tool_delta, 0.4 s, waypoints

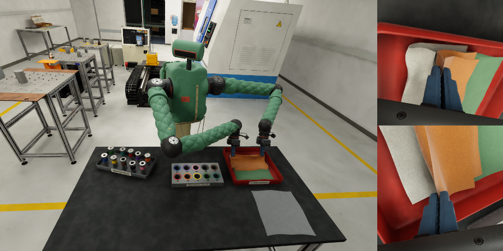R 371 845 924, 3 92 -40, 8 -40 -91, 2. L 584 844 942, 3 92 -40, 8 -40 -91, 2. Base. Camera 1747, 4 56 83, 100 -7 0

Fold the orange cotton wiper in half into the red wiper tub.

R501481504493500500498 L500481504493500500499 B500500500
